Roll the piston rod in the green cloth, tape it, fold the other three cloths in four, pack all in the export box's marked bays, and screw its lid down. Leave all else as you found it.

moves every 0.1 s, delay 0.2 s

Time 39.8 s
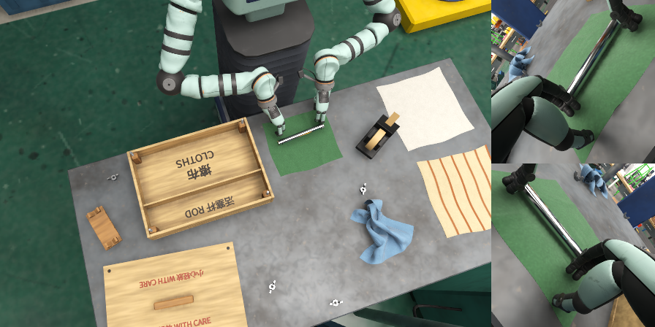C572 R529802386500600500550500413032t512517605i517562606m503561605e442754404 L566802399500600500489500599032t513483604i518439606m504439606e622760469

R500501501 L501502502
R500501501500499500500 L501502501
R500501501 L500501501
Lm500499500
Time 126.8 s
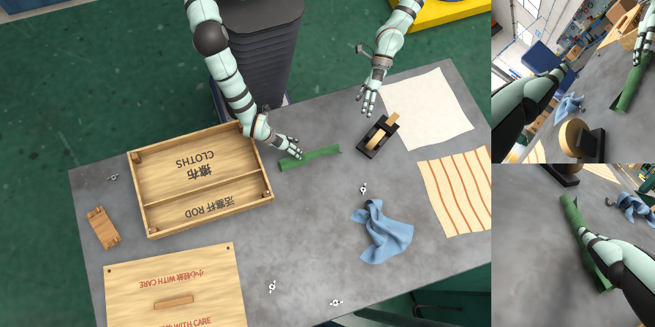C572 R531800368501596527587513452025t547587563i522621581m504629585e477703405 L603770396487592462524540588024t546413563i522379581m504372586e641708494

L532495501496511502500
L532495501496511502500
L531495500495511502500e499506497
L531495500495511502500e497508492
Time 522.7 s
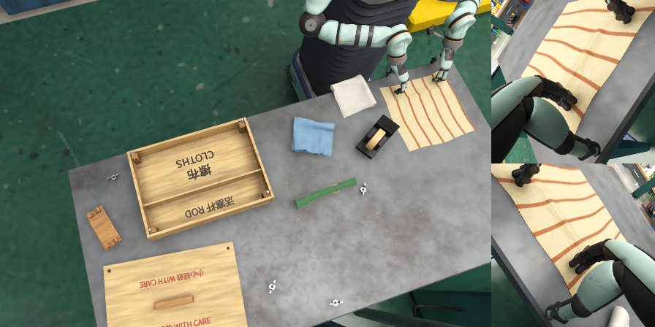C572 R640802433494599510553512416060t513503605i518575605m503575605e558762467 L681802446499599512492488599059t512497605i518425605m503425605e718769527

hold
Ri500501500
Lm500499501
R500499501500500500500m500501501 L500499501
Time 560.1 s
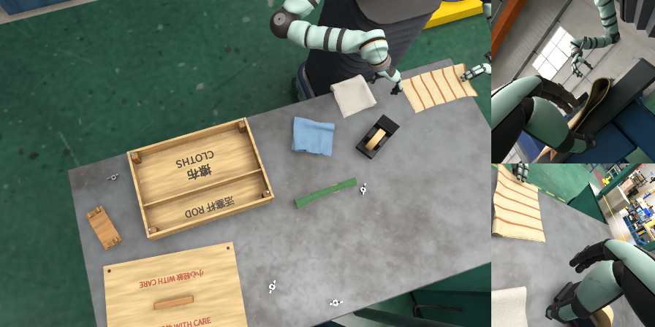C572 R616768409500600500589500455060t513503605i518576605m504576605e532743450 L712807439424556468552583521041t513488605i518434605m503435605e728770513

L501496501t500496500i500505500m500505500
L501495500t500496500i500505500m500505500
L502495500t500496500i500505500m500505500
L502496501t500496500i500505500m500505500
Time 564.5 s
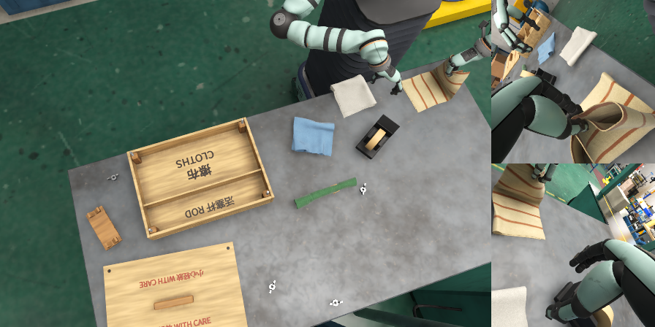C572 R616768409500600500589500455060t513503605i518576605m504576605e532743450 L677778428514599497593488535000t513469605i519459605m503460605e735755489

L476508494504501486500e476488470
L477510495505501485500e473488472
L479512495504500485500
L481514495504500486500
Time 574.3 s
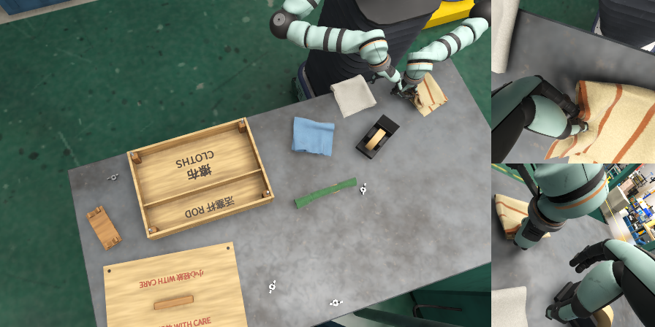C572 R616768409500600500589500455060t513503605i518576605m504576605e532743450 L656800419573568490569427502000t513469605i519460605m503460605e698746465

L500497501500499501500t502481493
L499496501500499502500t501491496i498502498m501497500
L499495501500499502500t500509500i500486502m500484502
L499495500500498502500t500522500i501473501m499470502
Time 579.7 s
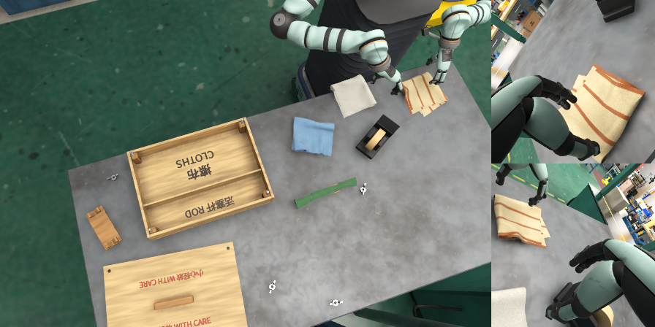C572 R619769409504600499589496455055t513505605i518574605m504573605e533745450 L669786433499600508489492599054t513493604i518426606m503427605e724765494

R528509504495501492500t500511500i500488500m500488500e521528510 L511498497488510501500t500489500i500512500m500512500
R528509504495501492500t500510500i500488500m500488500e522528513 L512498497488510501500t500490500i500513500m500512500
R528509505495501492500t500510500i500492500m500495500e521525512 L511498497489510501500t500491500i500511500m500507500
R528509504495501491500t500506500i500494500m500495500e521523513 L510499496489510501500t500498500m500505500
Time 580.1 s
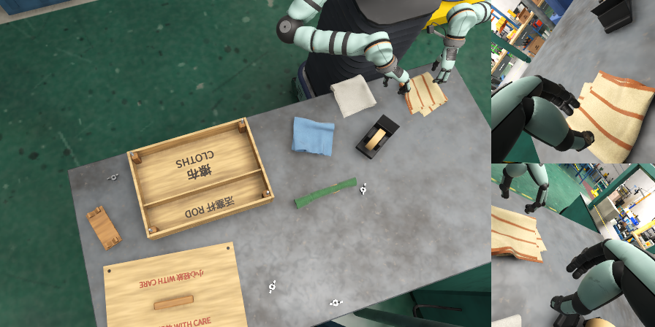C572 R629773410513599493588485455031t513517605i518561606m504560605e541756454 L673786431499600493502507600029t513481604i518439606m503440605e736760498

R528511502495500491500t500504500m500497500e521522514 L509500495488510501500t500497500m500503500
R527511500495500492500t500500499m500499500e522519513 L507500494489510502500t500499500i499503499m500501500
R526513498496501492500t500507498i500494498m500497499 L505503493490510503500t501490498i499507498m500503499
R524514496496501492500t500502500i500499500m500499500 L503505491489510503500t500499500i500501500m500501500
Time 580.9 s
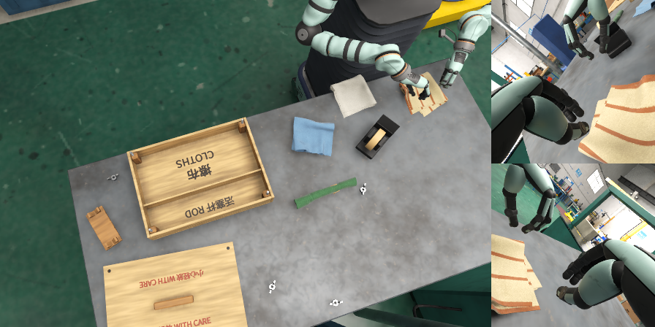C572 R654785408537591480580458457010t513528604i518550605m504552605e559771464 L678789423487592464529539588008t513471604i518451605m503449605e748754507

R523515492496501493500t499494502m500502501 L499506489491509504500
R521514492495502493500i500502501 L499506490491508504500
R516511494496501494500 L499504493493506503500
R509506497 L499502496495504502500
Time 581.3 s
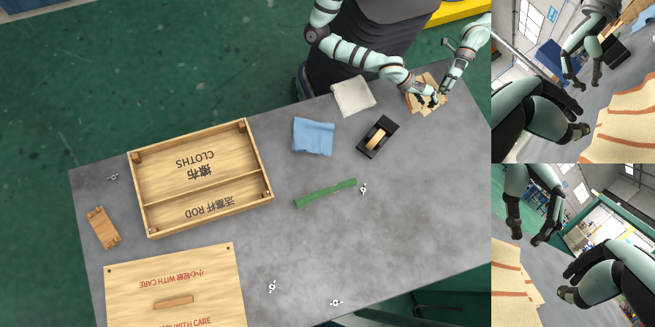C572 R664792404546585474574447459012t513527604i518552605m503552605e567774465 L678792418476585453538552576013t513473605i517448605m503448606e747755508

R504502499499500498500 L499501499
hold
R499498501
hold
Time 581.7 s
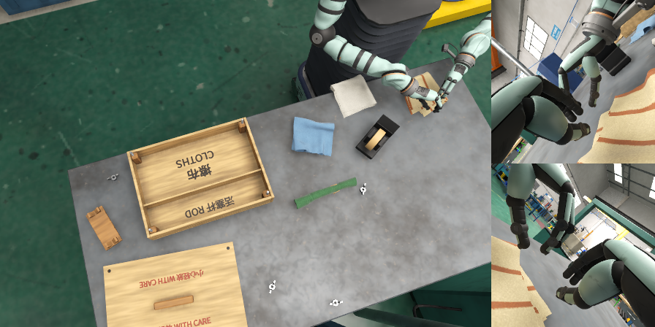C572 R669795402550581472571442460013t513526604i518552605m504552605e569774464 L677793416472582450540558571013t513474605i517448605m503448606e746756509

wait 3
L499498500
L498498500
hold
hold
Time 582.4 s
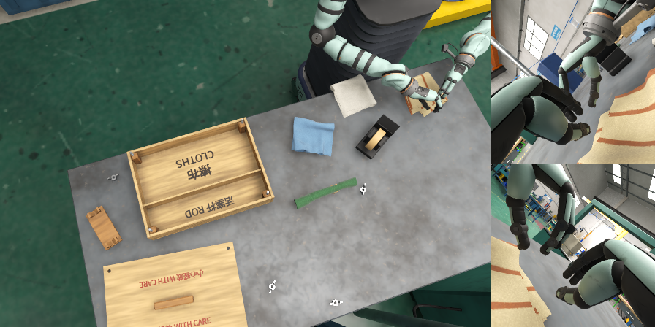C572 R668795402550581471571442460013t513526604i518552605m504552605e569774464 L677793416472582450540558571013t513474605i517448605m503448606e746756508

hold
R500501501 L500501500
R501504500 L499505500
R502507499 L499508500
R502509499 L499510499
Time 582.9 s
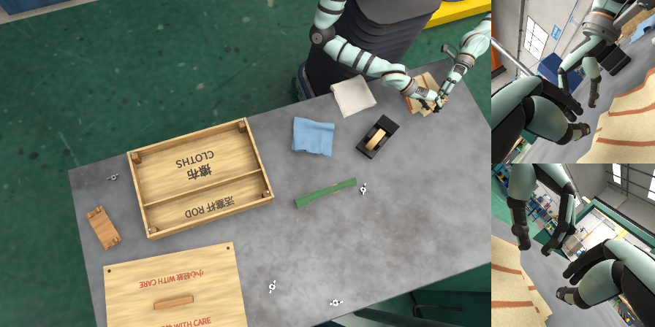C572 R669796402550581471571442460013t513526604i518552605m504552605e569774464 L677795415472582450540558571013t513474605i517448605m503448606e745757508

R502510499 L498512499
R502510499 L498512499
R501508500 L499508499
R500504500 L499504500
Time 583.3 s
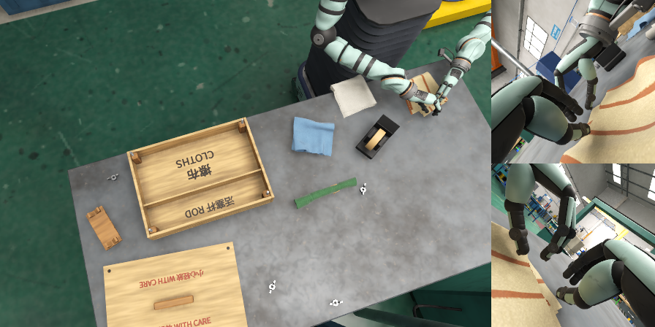C572 R670801401551581471571442460013t513526604i518552605m504552605e570773463 L676800415472582450540558571013t513474605i517448605m503448606e742760509

R500501501
hold
L500500500t500501500
Rt500497501
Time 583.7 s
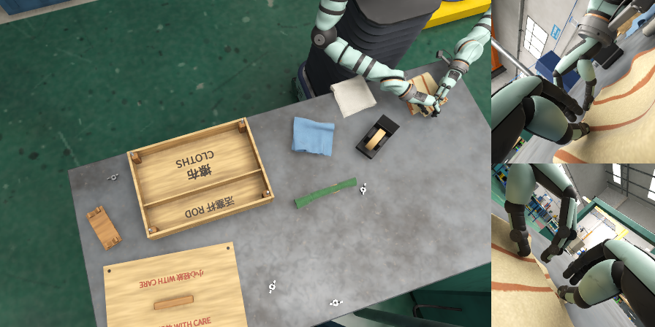C572 R670802401550581471571442460011t512529604i518552605m504552605e571773462 L676801414472582450540558571011t513472604i517448605m503448606e741761509

hold
Rt500496501 Lt500502501
L501499501t499503501
Rt501495501 L503499501
L504499500
Rt501494502 L505499501t499504501
L506499501
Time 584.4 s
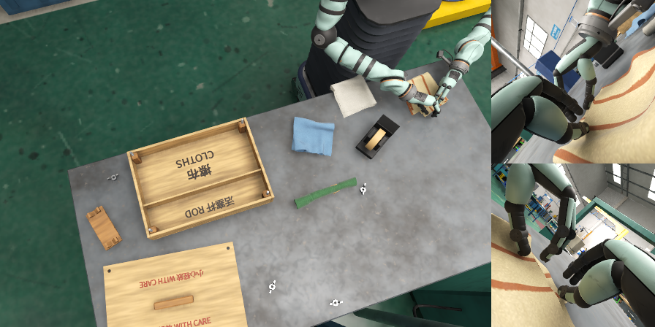C572 R670802401551581471571442460011t513528604i518552605m504552605e571773462 L677801414472582450540558571011t513472604i517448605m503448606e742760509

L506499501
Rt500493501 L506499501
L506500501t499504500
L506500501t499505500
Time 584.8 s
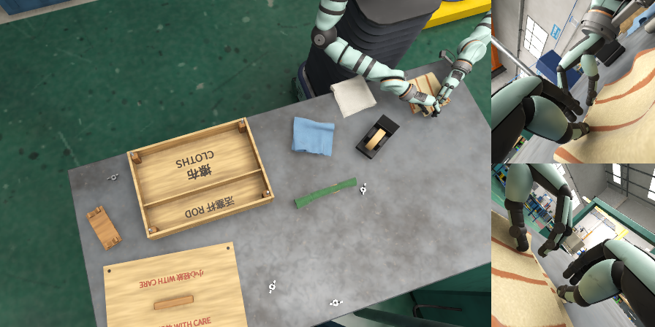C572 R670802401551581471571442460011t513528605i518552605m504552605e571773462 L680801415472582450540558571012t513472605i517448605m503448606e744759510

Rt500492501 L506499501
L505499501
Lt499505501
Rt499492501 L501499501
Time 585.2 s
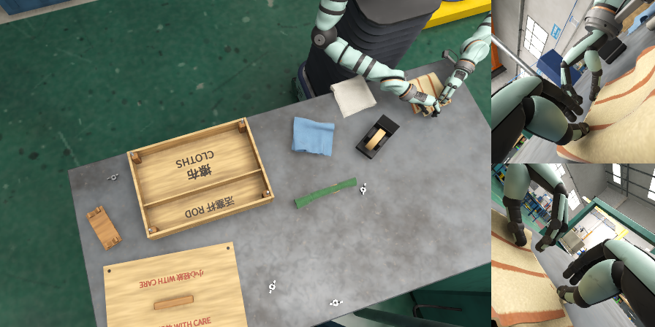C572 R670802401551581471571442460012t513528604i518552605m504552605e571773462 L683801415472582450540558571012t513473604i517448605m503448606e745758511

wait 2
Rt499492502
hold
L501499500t498505502
L502499500
L504500500
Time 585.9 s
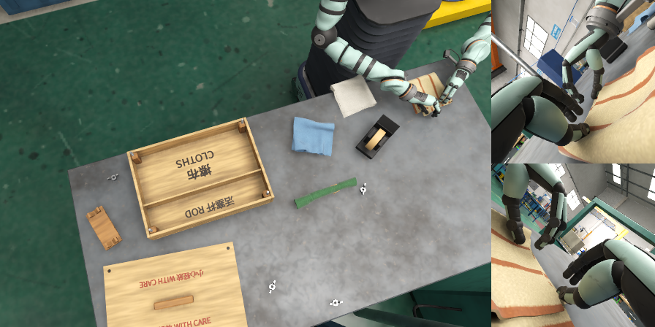C572 R670802401551581471571442460012t513527604i518552605m504552605e571773462 L683801415472582450540558571013t513473604i517448605m503448606e745758511

Rt498491502 L505500500
Rt498491501 L504500500
hold
Rt498491501 L501499500t498507501
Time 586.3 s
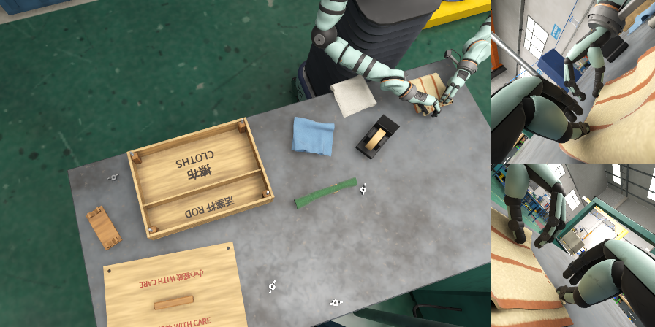C572 R670802401551581471571442460012t513527605i518552605m504552605e571773462 L685801415472582450540558571012t513472605i517448605m503448606e746758511

hold
Lt498507500
Lt498507500
hold
R499496500 L499495501t497507501
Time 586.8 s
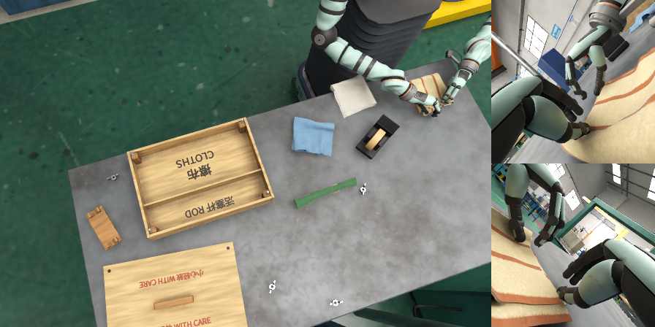C572 R670802401551581471571442460012t513527604i518552605m504552605e571773462 L685801415472582450540558571012t513473605i517448605m503448606e746757511

R499491500t498490502 L499490501
R499485501t498493501 L499483500t498505501
R499480501t500501500 L499479501t501498500
R499483501t501506499 L499483502t502495500
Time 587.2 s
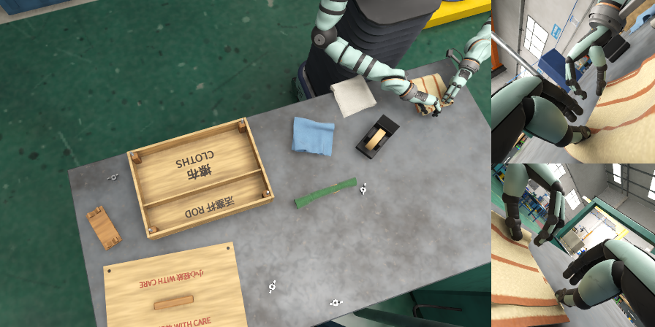C572 R670799401550582472571442460021t511519606i518552605m504552605e571773463 L685797415472582450540558571019t511479605i517448605m503448606e748755510

R500489501t501507499 L500489501t502494499
R500494501t501506499 L500494500
hold
hold
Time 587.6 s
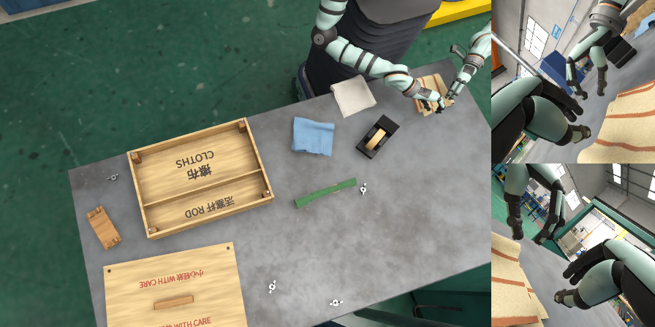C572 R670794401550581471571442460016t512524605i518552605m504552605e571773463 L685793415472582450540558571014t512475605i517448605m503448606e750753510

R494495503501501502500t500498500i500502500m500502500 L497497502502499499500t500503500i500497500m500497499
R487491505502501503500t500492500i500508500m500508500 L495496505505497498500t500508500i500492500m500492499
R481488507502501504500t500487500i500513500m500513500 L493495507507494498500t500514500i500486500m500486500e503493492
R476485509503501505500t500483500i500517500m500517500 L491494508509492497500t500517500i500483500m500484500
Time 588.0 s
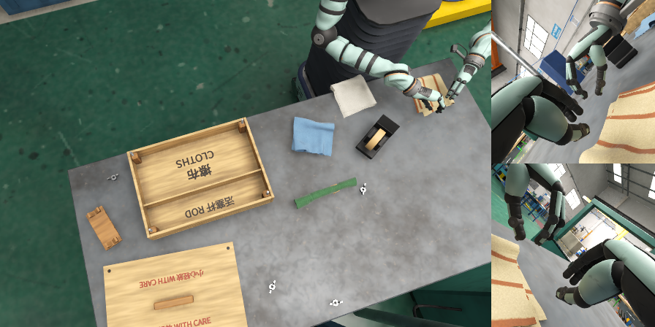C572 R668792402548583472572444458017t512524605i518554605m504554605e569774464 L685792416474584452539554574018t512476604i517445605m503446605e751751509

R474484510504500506500t500481500i500518500m500517500 L490494509510492496500t500519500i500482500m500482500
R473484509504500506500t500485500i500514500m500514500 L490494509510492495500t500515500i500486500m500486500
R474485509504501506500e484497503 L490494509510492496500
R475484509504501506500 L491494509510492496500
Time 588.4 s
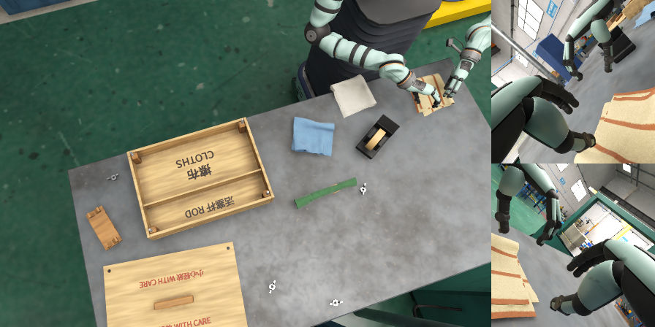C572 R658787405542588476576452456052t512507605i518572606m504572606e561773466 L681791419482590461533543584053t512493605i517427606m503428605e751749504

R474485510504502506500 L491494510510491496500
R473485509503502506500 L491494509510491496500
R473486507503503505500 L490495509511491497500
R473487506504505505500 L490496510511491497500
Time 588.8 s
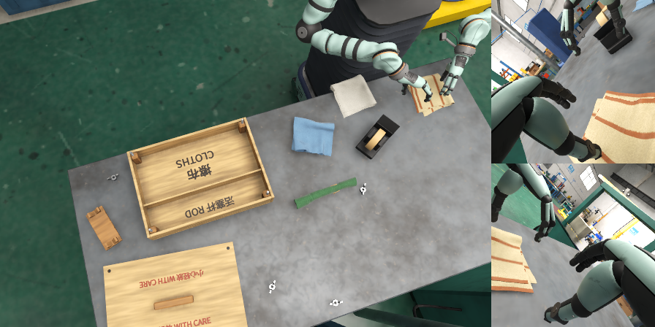C572 R646781409533592480578462451064t512500605i518577606m504578605e554770467 L678789423492596473523528593065t512500604i517422606m503422605e747752499

R472488505504506505500 L491497510511490498500
R471489504504507505500 L491497509511489499500
R471491503504508505500 L490497509510489499500
R471491503504509505500 L491498509510489499500
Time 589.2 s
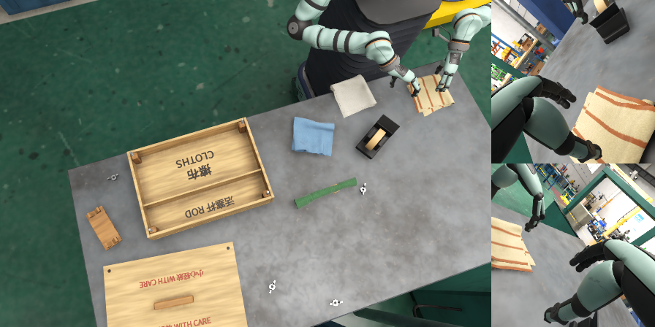C572 R633776411524595483577470443065t512500605i518577606m504578605e546767468 L674788427497599489510511599065t512500604i517422606m503422605e739756494

R471490503504509505500e486492505 L491499510511489499500
R473490503503508504500e487492505 L491498509510489499500
R479492502502506503500 L494498507508492499500
R487495502502504502500 L497499505505495499500
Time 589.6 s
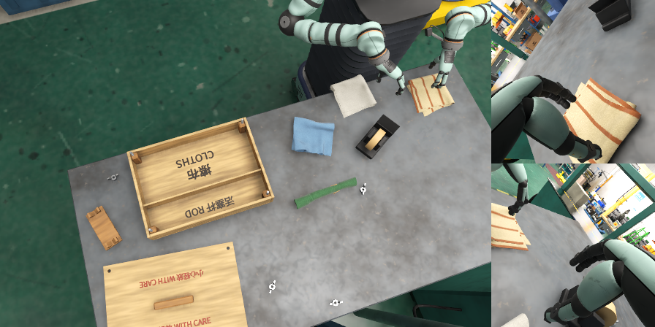C572 R620772412516598486570479432065t512500605i518578606m504578605e539763470 L669788432498600505493495600065t512500604i517422606m503422605e729761491

R495497501 L499499503
R500498501500500501500
L501499501500500500500
R501499501
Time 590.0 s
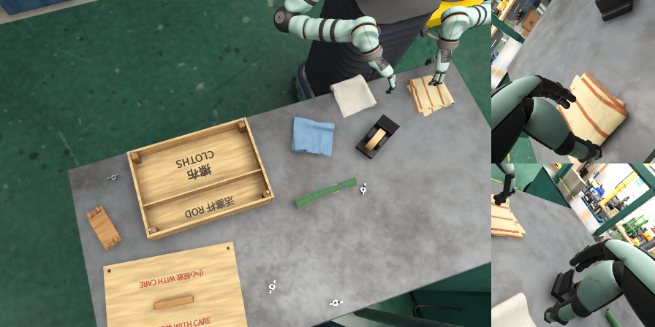C572 R615771412513598487567482428065t512500605i518578606m504578605e537761470 L668788433499599512486488598065t512500604i517422606m503422605e726762491

L500498501
hold
B498497500
B490489501
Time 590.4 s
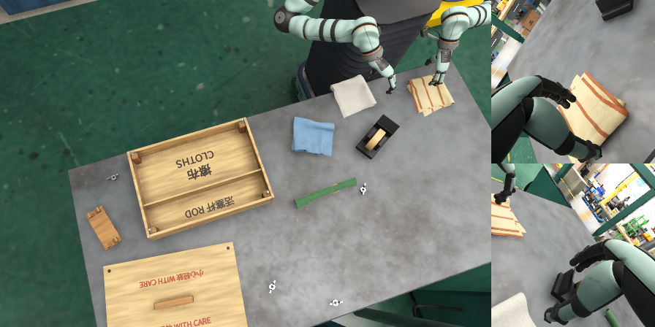C572 R615771412512598487568482428065t512500605i518578606m504578605e537761470 L668787433499599512486488598065t512500604i517422606m503422605e725762490

B479478501
B470468501
B465462502
B463461502
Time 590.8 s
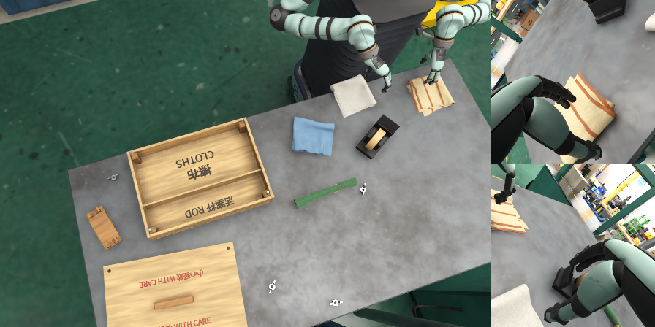C572 R606771417511599487568483429065t512500605i518578606m504578605e526761475 L659788438498599512486488598065t512500604i517422606m503422605e714762496

B466464502
B473471501
B483481501
L507501498
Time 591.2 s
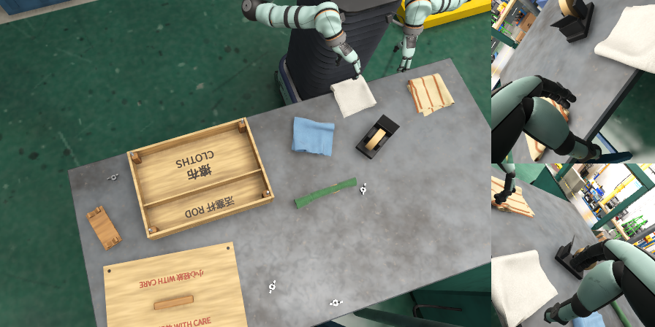C572 R584770427513598487568482429065t512500605i518578606m504578605e507761483 L637787448499599511485489598065t512500604i517422606m503422605e696762505

hold
hold
hold
hold
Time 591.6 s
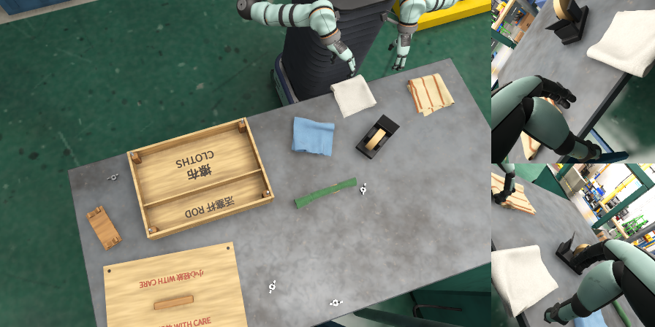C572 R585771427512598487568483429065t512500605i518578606m504578605e505762483 L637788448498599512485488598065t512500604i517422606m503422605e694762506

hold
hold
hold
hold
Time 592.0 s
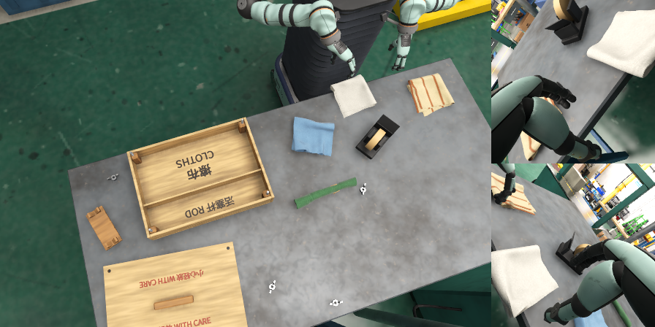C572 R583771427512598487568482429065t512500605i518578606m504578605e505761484 L636787449499599512485488598065t512500604i517422606m503422605e693762506

hold
R503501502500502500500 L507499500
R505505503499504500500 L514499499500499500500
R509508504499506500500 L522499497500498500500
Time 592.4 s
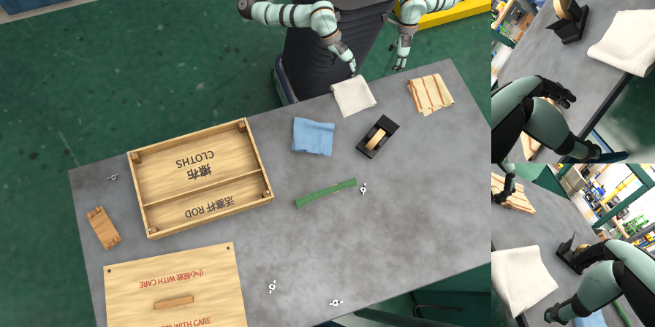C572 R584771427512598487567482428065t512500605i518578606m504578605e505762484 L637788448499599512485488598065t512500604i517422606m503422605e694762506

R511511505499508499500 L529500495500497500500
R513512505499509499500 L533501494500497500500
R513512505499509500500 L533501494500497500500
R512512504499509500500 L532500494500497500500
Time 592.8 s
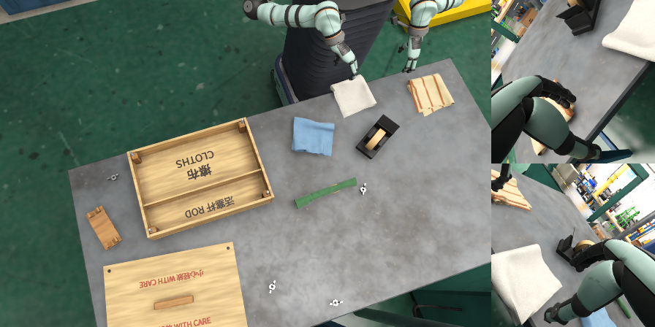C572 R588776428512598485559481421065t512500605i518578606m504578605e512768488 L649788446498599512482488598065t512500604i517422606m503422605e702759510

R512513504499509499500 L531500494500497500500
R512515505498509499500 L530502493500497500500
R511518506497509499500 L529504492500497500500
R510523507495507498500 L522509490
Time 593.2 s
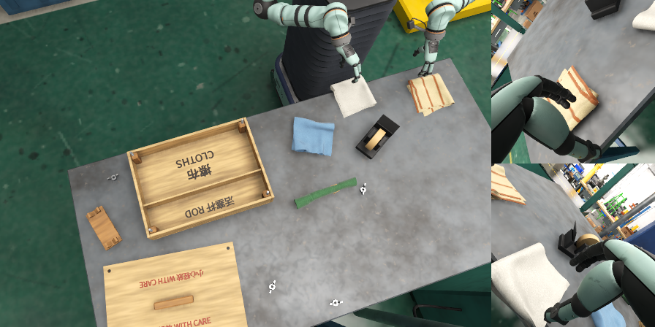C572 R594784430510598481545478414065t512500605i518578606m504578605e521774495 L664790442497599512477487596065t512500604i517422606m503422605e709756514

R508527508493506497500 L515514489
R506525507492505497500 L510519490
R504520506493503497500 L506521492
R502511504 L502518496
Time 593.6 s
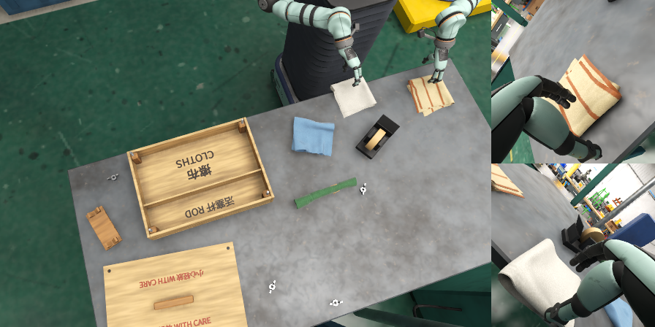C572 R598794432511595472537469412065t512500605i518578606m504578605e523776505 L671796438497599512476487596065t512500604i517422606m503422605e711755515

R500503502499501499500 L500512499
R500499501 L499505501
hold
L500500501
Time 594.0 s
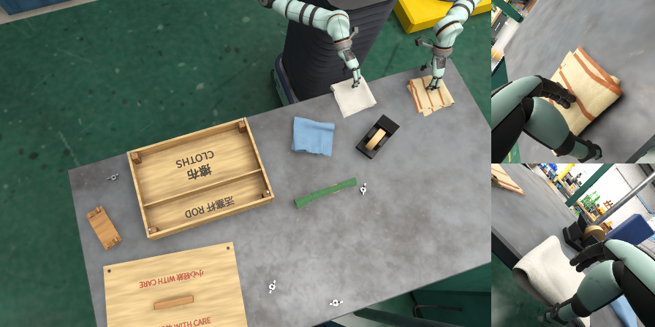C572 R598797433513594468535466413065t512500605i518578606m504578605e523776508 L671802436497599512476488596065t512500604i517422606m503422605e710756515

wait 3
Li501500499
R499498500 Lm501499500
hold
hold
R500498501
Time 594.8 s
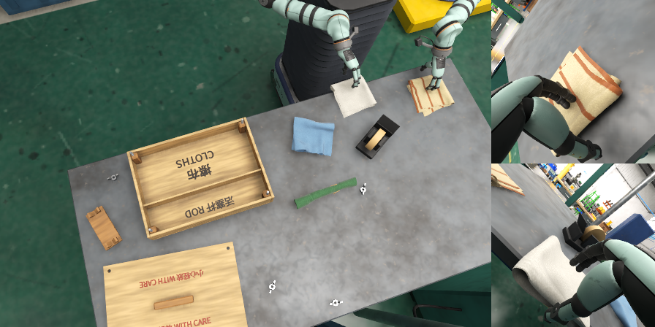C572 R598797433513594468535466413065t512500605i518578606m504578605e523776508 L671802436497599512476488596065t512500604i518422605m503422605e709757516

hold
L499499503500500500500i500500501m500498501
L498500506499500500500
L497500509498500500500e503501506
L496501513497500499500e503502509
L495501515497500499500m500502500
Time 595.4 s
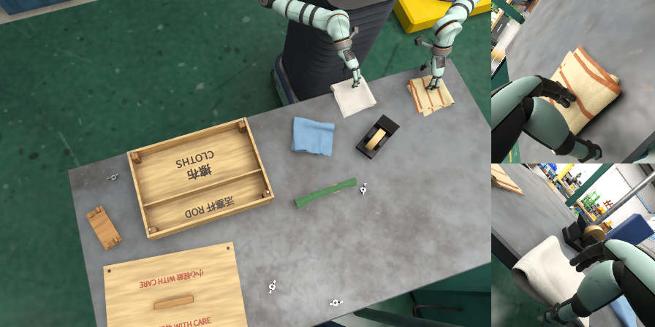C572 R598797433513594468535466413065t512500605i518578606m504578605e523776508 L671802438497599510476490596067t512500604i518421605m504420605e710757517

L495501516497500499500
L495501516497500499500m500503500
L495501515496500500500
L495502515495500499500i499500500m500503501
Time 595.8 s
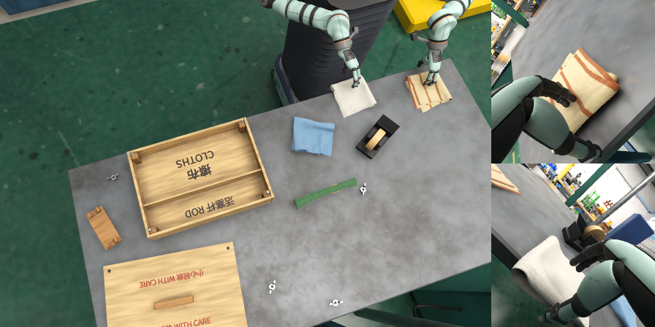C572 R598797433513594468535466413065t512500605i518578606m504578605e523776508 L669802443499600504476496597066t512500604i518422606m504420605e711759523

L495502516494500498500
L495503516492500498500m500503501
L496504516489500498500m500504500
L495505516487500497500
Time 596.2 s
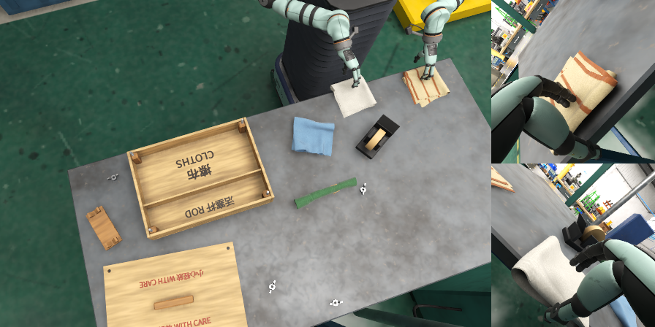C572 R598797433513594468535466413065t512500605i518578606m504578605e523776508 L667803449502600495476505597066t512500604i517422606m504420606e711761531

L495505516486500497500e498505524
L495504514488500498500m500504500e498503520
L496503510492500498500i501500500e498502514
L498501506495500499500
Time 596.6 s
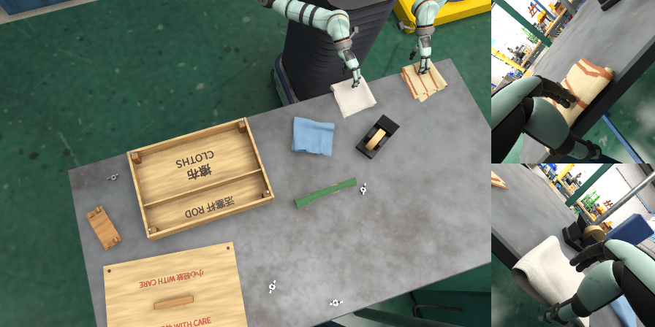C572 R598797433513594468535466413065t512500605i518578606m504578605e523776508 L666805455506597476477525594066t512500604i517422606m504422605e710763541

hold
hold
hold
R499501500497500499500 L500498500499500500500
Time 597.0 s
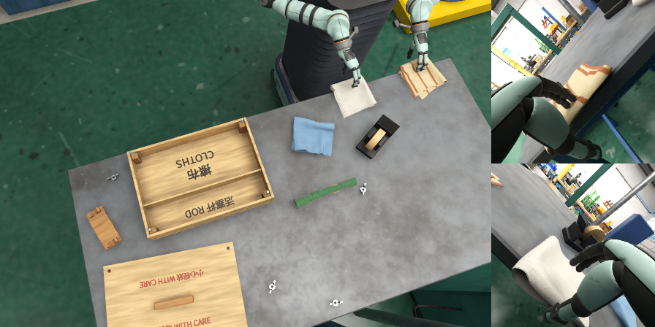C572 R598797433513594468535466413065t512500605i518578606m504578605e523776508 L665806456507595470477531592065t512500604i518422606m504422605e710764543

R499504501493500497500 L500497500498500499500i500501499m500502500
R499507502489500496500 L500496501496499499500
R499509503487500495500e495497516 L499494501494499499500i499500500
R499510502486500494500e499498519 L499495500491500498500m500498500
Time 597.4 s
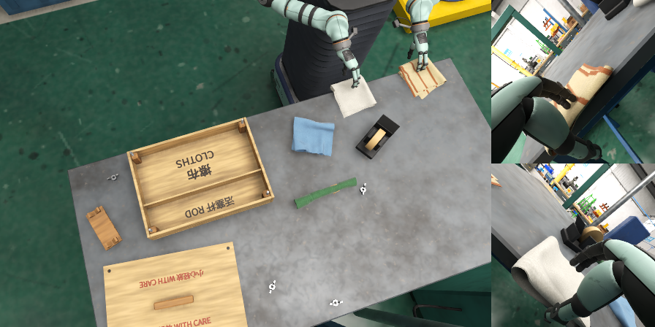C572 R598799433515591462534459415065t512500605i518578606m504578605e522775511 L665805456508594467477534591064t512500604i518422605m504424605e709764544

R500509501486500494500e506500522 L500498500489500497500
R501507500486500495500e511501522 L501501499487500496500
R500505499487500495500e515502520 L501502498485500496500m500499500
R500505498488500496500 L501503498485500497500
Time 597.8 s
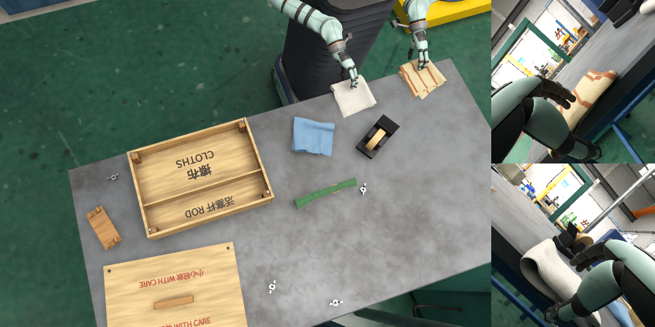C572 R598803433523580444530440426065t512500605i518578606m504578605e523775520 L665804456512588455478547586065t512500604i517422605m504423605e708765547

R500505498489500497500 L500503498485500497500
R501504498490500496500 L500503497485500496500
R501503497489500496500 L500504497485500496500
R501503497489500496500 L500503497485500496500e492505497
